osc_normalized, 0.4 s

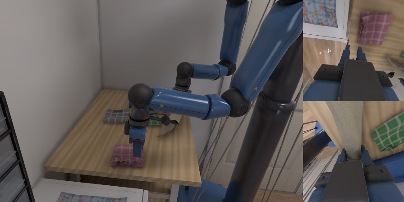R 308 -61 91, 2 1 -100, 95 -32 1, 43. L 495 270 111, 0 -9 -100, -9 -99 9, 24. Base. Camera 480 828 583, -3 -90 -44, -100 0 6

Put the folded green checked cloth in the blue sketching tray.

[0.010, -0.001, 0.173, 0.013, -0.046, 0.000, 0.17, 0.000, 0.000, 0.000, 0.000, 0.000, 0.000, 0.48, 0.000, 0.000, 0.000]
